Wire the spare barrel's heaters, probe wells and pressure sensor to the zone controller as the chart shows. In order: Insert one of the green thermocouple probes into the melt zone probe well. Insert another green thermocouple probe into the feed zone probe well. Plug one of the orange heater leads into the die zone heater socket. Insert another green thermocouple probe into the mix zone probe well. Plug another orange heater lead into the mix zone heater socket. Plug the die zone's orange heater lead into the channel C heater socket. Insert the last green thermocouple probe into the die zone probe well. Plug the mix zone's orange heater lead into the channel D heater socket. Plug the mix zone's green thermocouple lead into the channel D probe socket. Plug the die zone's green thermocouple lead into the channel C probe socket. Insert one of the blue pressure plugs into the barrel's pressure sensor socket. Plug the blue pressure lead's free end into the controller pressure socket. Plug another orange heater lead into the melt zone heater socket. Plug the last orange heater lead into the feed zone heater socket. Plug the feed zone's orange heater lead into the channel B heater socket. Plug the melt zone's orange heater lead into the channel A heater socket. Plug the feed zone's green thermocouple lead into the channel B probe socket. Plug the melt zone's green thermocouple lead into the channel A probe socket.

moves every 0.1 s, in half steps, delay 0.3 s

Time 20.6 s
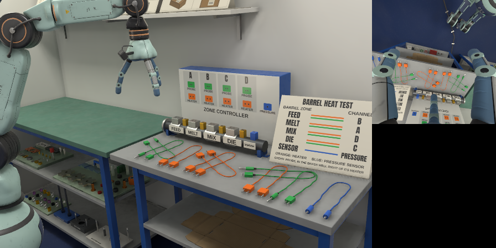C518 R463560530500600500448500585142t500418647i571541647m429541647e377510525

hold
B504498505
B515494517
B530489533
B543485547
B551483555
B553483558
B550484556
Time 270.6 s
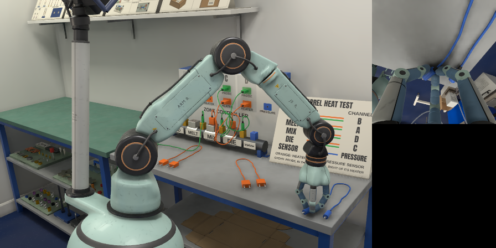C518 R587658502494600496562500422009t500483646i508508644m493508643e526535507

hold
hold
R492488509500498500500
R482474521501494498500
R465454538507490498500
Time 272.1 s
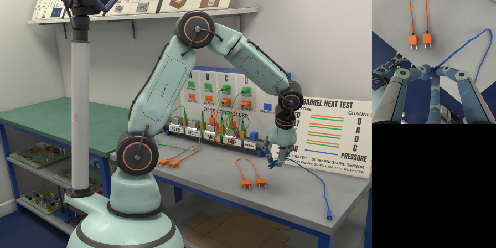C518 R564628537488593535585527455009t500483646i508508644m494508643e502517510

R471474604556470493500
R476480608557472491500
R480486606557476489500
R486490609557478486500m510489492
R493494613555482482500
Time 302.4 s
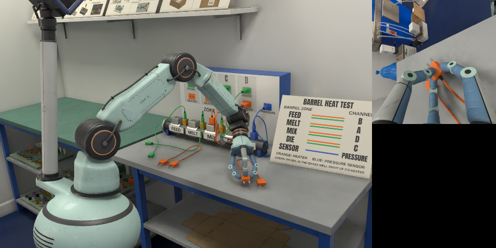C518 R543652556499565424501576565017t500496644i521510646m479510646e488550573

R429436568517490483500t500514491i467485478m533485478
R426438571524492478500
R427444577529496475500i467486478
R427448580535498475500
R428454581539500476500i466486478m534486477
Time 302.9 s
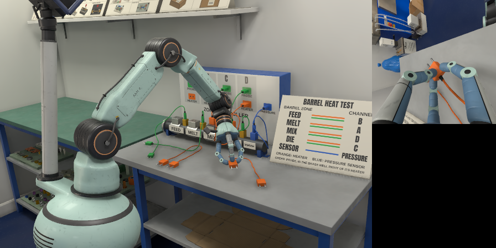C518 R529638571513572432502569573015t500499643i520510645m480510646e469531572

R429458584545502478500
R431462591548506481500t500513492
R434464593551508483500
R439470596553510487500
R442474598552512492500
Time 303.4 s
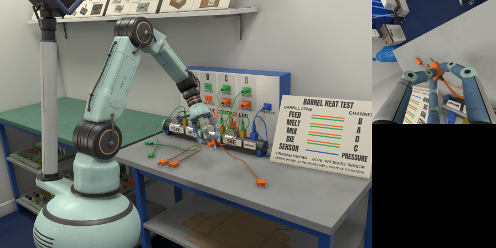C518 R510626594533586460514537592015t500499643i520510645m480510646e448515563

R447478602551514496500
R452480609552516500500t500512492i465487477m535486476
R459486610550516503500
R466492613547518506500
R477498617545518509500
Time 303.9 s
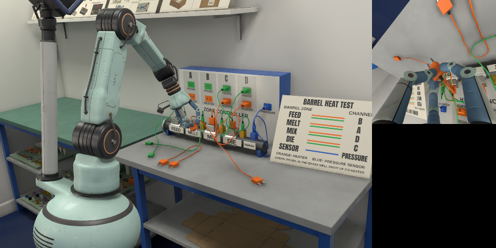C518 R494618621540592498527491596015t500498643i520510645m480510646e440511557

R487502620542518512500t500511493i465487476
R501508619538518511500
R513514617533518510500
R526518611529516506500t500510494m536487475
R535522598523512504500
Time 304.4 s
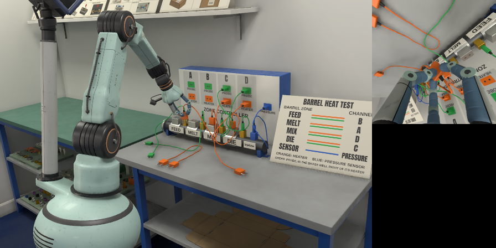C518 R487617650536590526542460581015t500498643i520510645m480510646e441514564

R539524583517508501500
R539522565511504499500
R533518544
R523512528504502498500
R512506513t500509495i464487475m537487474
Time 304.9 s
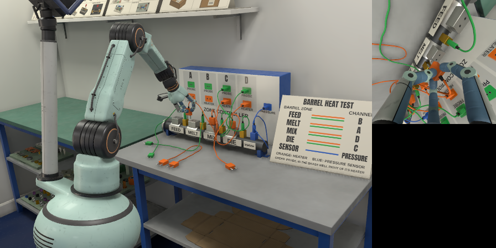C518 R495622679536584541555446564015t500498643i520510645m480510646e447527583

R505502504501500498500
hold
Rt500509495i464487476m536488475
hold
R500504500
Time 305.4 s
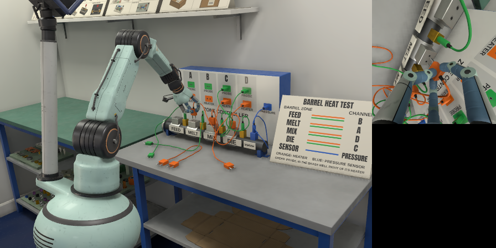C518 R499624684537583542555444562015t500498643i520510645m480510646e449530586

R497508500
R497514500498500499500t500508496i464487475
R499516502
R500514500
R500510500
R500506500t500507496m537488474
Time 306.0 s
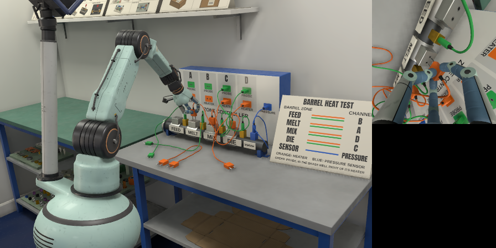C518 R498626684537583542554444562015t500498644i520510645m480510645e449531587

hold
R500502500
hold
hold
R502508501
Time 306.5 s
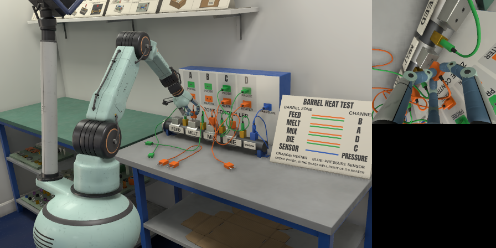C518 R498628684537583542554444562015t500498644i520510645m480510645e449532587

R502516501
R503522503t500506497i464488476m536489475
R503526503
R502524501
R502526501
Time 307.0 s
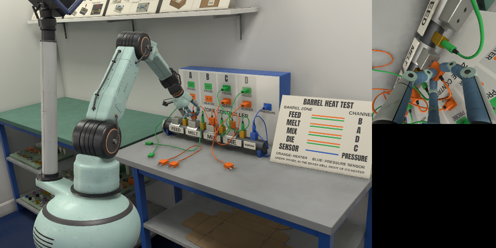C518 R498630685538583542554444562015t500498643i520510645m480510645e450533588

hold
R503514503t500517487i470483480m531483480
R503510503
R502504501
R502502501
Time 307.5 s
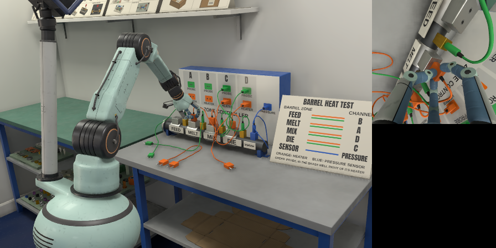C518 R498632684538582543554443562015t500499643i520511645m480511645e450533589

hold
hold
R502500501t500516489i469485480
R502498501
R502500501
Rt500512491i475488486m525488486
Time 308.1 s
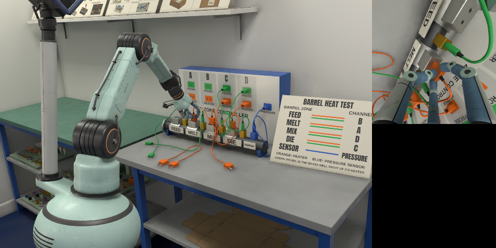C518 R498632684537583542554444562014t500500642i520510645m480510645e450533588

R502502501t500504497i491496496m509496496
Rt500499500i501500500m499501500
Rt500497500i502502500m498502500
Rt500496500i504502500m496502500
Rt500472502i514509500m486509500
Rt500468503i514510501m486510501
Rt500477503i506506501m494506501
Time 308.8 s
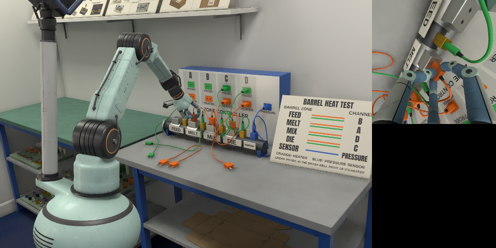C518 R498632684537583542554444562020t500497643i523511646m477511646e450533588

Rt500493501i498500500m502500500
Ri494497500m507497500
Rt500501500
Rm503498500
hold
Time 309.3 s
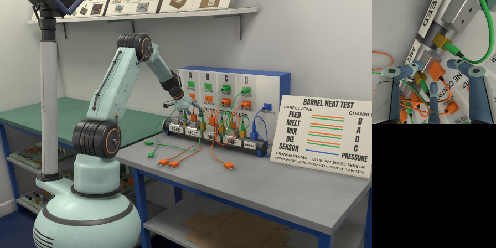C518 R498632685537583542554444562054t500467646i531518646m469518646e450533589

hold
R495492496
R492482491
R484466481
R477452472
R465446457496500502500
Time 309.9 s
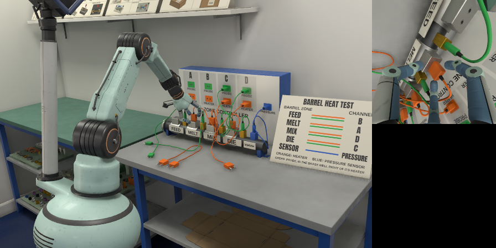C518 R498631684537583542554444562049t500467646i529516646m472516646e450533588

R457450442489500504500
R451466424475502508500
R450484410463502513500
R453502404452504519500
R455516401443506527500
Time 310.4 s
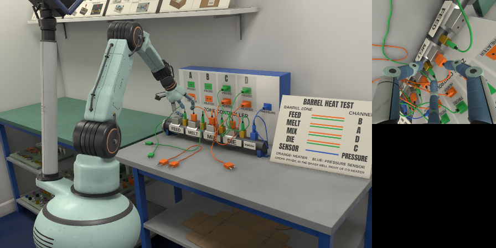C518 R488618670536587535556450566049t500467646i529516646m472516646e443521575

R461528404436506538500
R466536410437504546500
R469546419440504554500
R474554425443504557500
R479564435448506561500
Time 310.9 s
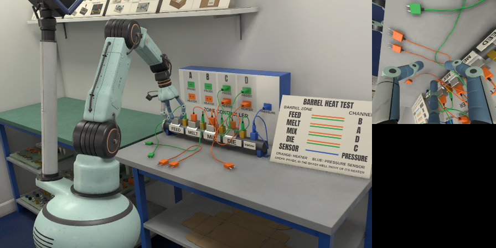C518 R477622645514599492564497576049t500467646i529516646m472516646e443520575

R483574440451508561500
R486580451460506553500
R489578464469506539500
R491560477481504523500
R493540486490502512500
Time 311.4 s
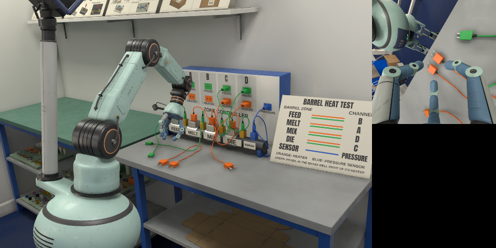C518 R469640625461575447548566557049t500467646i529516646m472516646e460544593

R497520495496500505500
hold
hold
hold
R497514492
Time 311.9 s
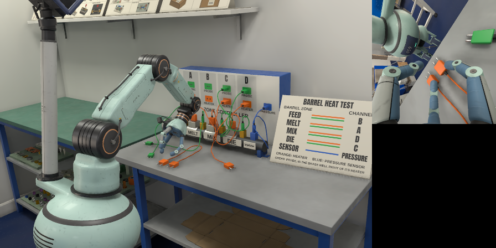C518 R467649621451564441541577549049t500467646i529516646m472516646e464555598

R493526486
R493530489
R498528496
R498522496
R495512493
hold
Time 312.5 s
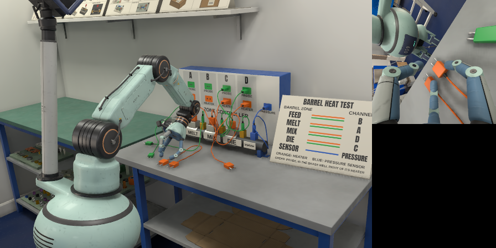C518 R466654619452564441541577549049t500467646i529516646m472516646e465556599

R498500499
hold
hold
R500500500503500500500
R498502499t500504500i496498500m504498500
hold
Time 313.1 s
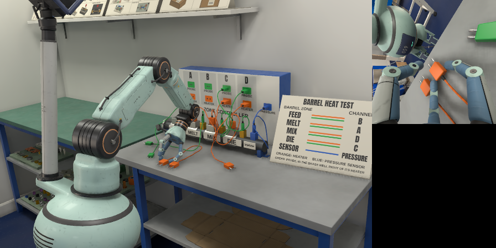C518 R465656618452564441541577549049t500467646i529516646m472516646e465557599

R500504500t500504500i496498500m504498500
R500506500t500504500i496498500m504498500
R500506500t500504500i496498500m504498500
R500504500t500504500i496498500m504498500
R500504500t500504500i499500500m500501500
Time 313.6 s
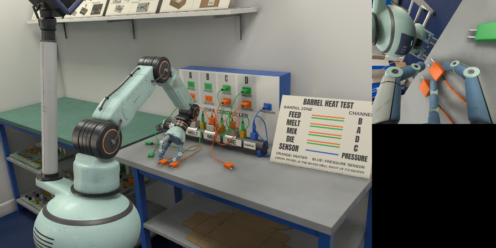C518 R465657618452565441541576550040t500472646i525514646m476514646e465556599

Rt500504500i500501500m500501500
Rt500504500
R500502500t500504500m500501500
Rt500504500i500501500
Rt500504500
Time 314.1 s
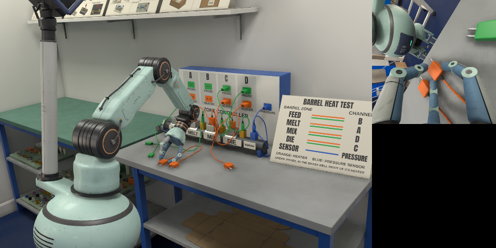C518 R465658618452565441541576550032t500479646i523512646m478512646e465557599

Rt500504500
Rt500504500
Rt500504500
Rt500504500
Rt500504500
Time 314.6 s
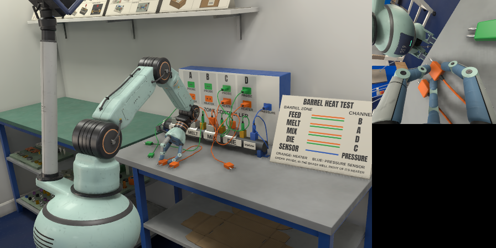C518 R465658618452565441541576550028t500485646i523512646m478511646e465557599

R500502500t500504500
Rt500504500
Rt500504500
Rt500504500
Rt500502499i496499499m504499499
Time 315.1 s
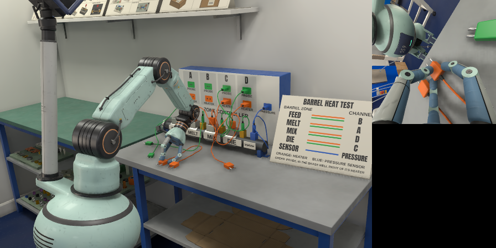C518 R465658618452565441541576550024t500491646i523511646m478511646e465557599

Rt500505497i491496497m509497497
R500498500t500508495i487494495m513494495
R500494500t500508495
R500486500t500506496
R500480500i487495495m512495495
R500476500t500503499
R500476500m513495495
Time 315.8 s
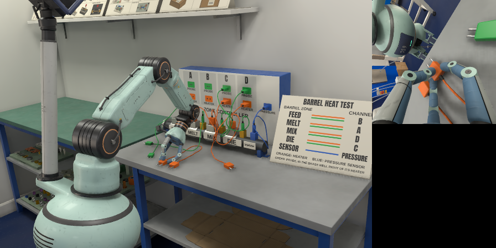C518 R465657618452565441541576550018t500496644i521511646m479510646e465556599

R500484500
Rt500503498
hold
Rm513496494
R500498500t500506497i483494493m516494493
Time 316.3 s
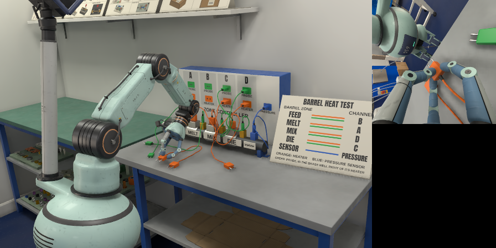C518 R465652618452565442541576551018t500496645i521510646m479510646e464553597

R500482503503500497500t500513492i474489485m526489485
R500460506506498492500t500518488i468485479m532485479
R501426508514496483500
R501400514522496474500i468485479m532486479
R500388521530496465500t500515490
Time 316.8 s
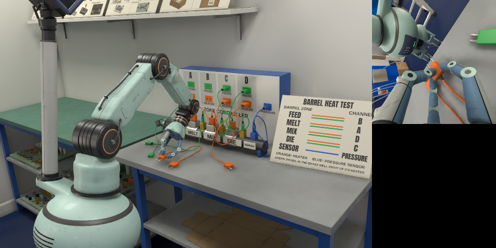C518 R465649618453567442542575552016t500498643i521510646m480510646e462549596

R502388531535496462500t500514490m532486478
R503390542538496462500i467486478
R504394551541496461500
R505404562542496463500
R504414575544496464500
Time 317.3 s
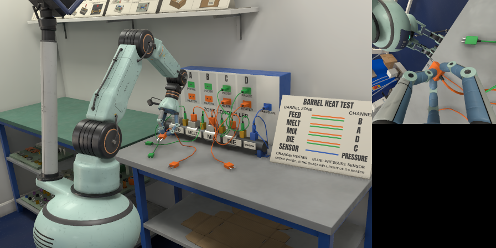C518 R467623625478590461557544569015t500499643i520510645m480510645e448523577

R506432589541498467500
R505448599540500471500t500513491m533487478
R507466609538498474500
R506482613535498477500
R506496616533500483500t500513492i466487478
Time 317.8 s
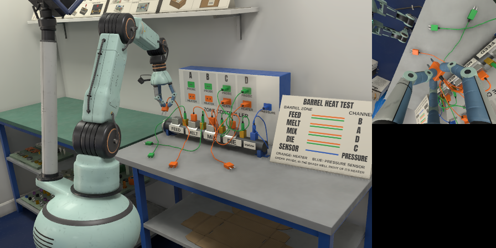C518 R469602643508600495562499578015t500499643i520510645m480510645e440515566

R505508617531500485500
R506518616530498486500
R509524616528498489500
R513536614525500490500t500512492i466487477m534487477
R517550604521500491500
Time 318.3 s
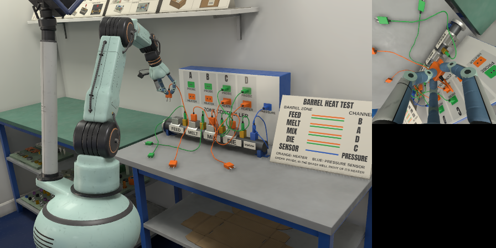C518 R471597678527592528558461572015t500499643i520510645m480510645e438521578

R521568586514502496500
R525578563507502498500
R524580539503502497500t500511493i465487476
R520572517498502499500
R510556498
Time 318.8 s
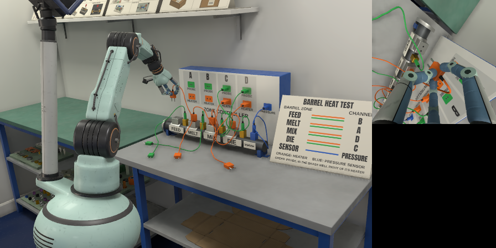C518 R475609705533584542555446564015t500499643i520510645m480510645e440537596

R500540487t500510494m535488476
R494522482
R491512479
R492506482
R495502488500500500500
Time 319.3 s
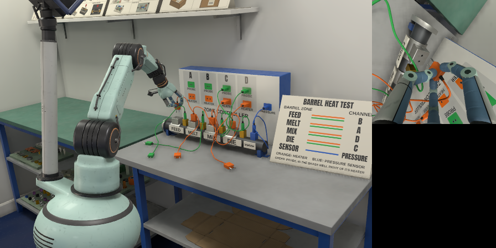C518 R478623707534584542556446563015t500499643i520510645m480510645e441542600

Rt500518487i469484480m531484480
hold
R500502500
hold
hold
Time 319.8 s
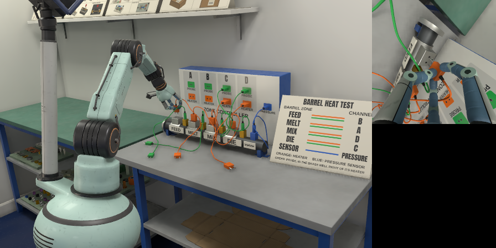C518 R476624704534584542556446563015t500499643i520510645m480510645e441539597

hold
R500504500
R501508498501500498500
R501514498
R501516498
R503514500
R502510501
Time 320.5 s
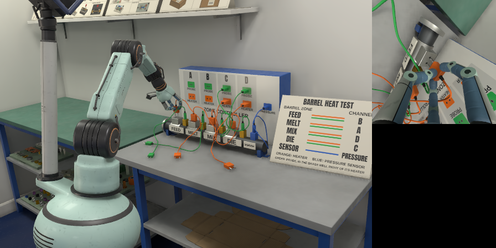C518 R477626704535584542555445563015t500499643i520510645m480510645e441540598

R500506500502500501500
hold
hold
R500502500500500500500
hold
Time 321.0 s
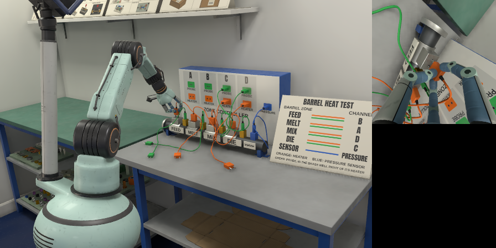C518 R477628703535583543555445563015t500499643i520510645m480510645e441540598

hold
R502510501
R502518501
R502524501
R503526503
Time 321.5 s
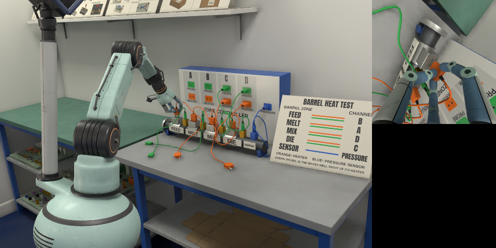C518 R477629704535583543555445562014t500500642i520510645m480510645e441540598

R503526503
R503528503
hold
R503522503
R502510501
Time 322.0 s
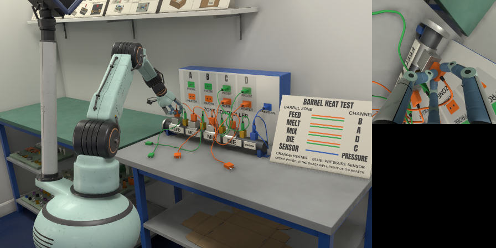C518 R477631703535583543555444562015t500500642i520511645m480511645e441542599

R502506501
R502504501
hold
R502506501
hold
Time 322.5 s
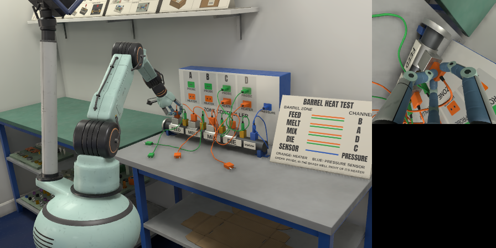C518 R477632703535583543555445562014t500500642i521510645m480510645e441542599

hold
R502502501
R502498501
R502500501
R502502501i469485480m530484480
Rt500505494i477489487m522489487
Rt500484502i494499497m506498497
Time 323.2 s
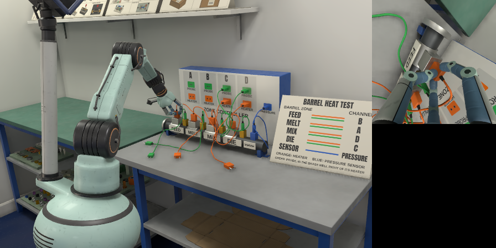C518 R477632703535583543555445563014t500500642i521509645m480510645e441542599

Rt500474504i506506501m493506501
Rt500469505i508509502m491508502
Rt500481503i508509502m491508502
Ri504504500m492506501
Ri501501500m493504501
Ri500499500m494502501
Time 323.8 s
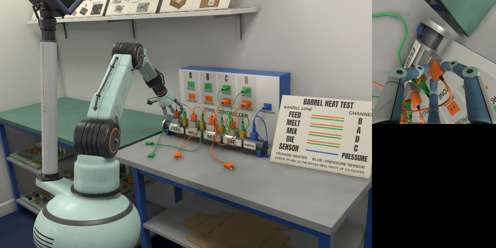C518 R477632704535583543555445563038t500475646i525513646m477513646e441542599

hold
Rm495500500
Ri499500500
Rm496499500
R501500498m496499500
R498492496m496498500
R493482489m497498500
R486464480
R478446468500500500500
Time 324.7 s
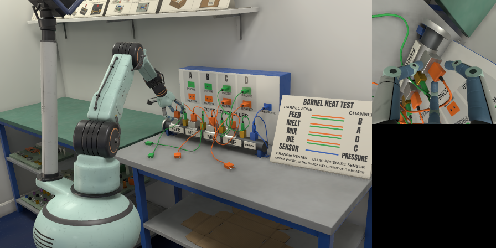C518 R477632704535583543555445563051t500467647i528517647m471518647e441541599

R470444448491498498500m499500501
R468450433481494497500m502500500
R476470417463488494500m503500500
R490490404445482490500
R502508402431478494500m502500500
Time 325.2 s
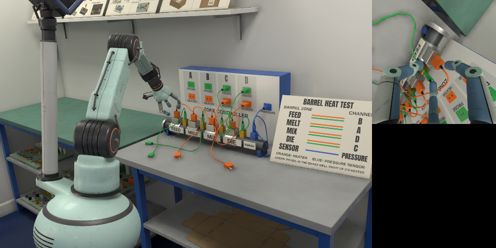C518 R471620694535585540554447565052t500467647i528517647m468516647e438530589

R511518407426478500500
R517530415423478508500
R521536423423480516500
R523544427423482526500
R524550431427484533500
